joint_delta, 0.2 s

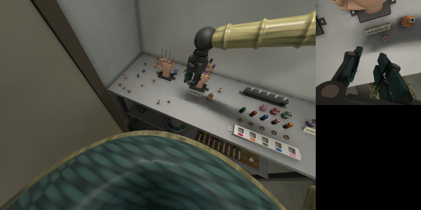R joints 117 23 66 112 -71 -69 -66, 625 51 906, 0 1 -100, -56 -83 -1, 36. Torso joints 531. Camera 115 29 1367, 51 23 -83, 41 -91 0

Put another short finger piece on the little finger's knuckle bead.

R483529496534469503419500
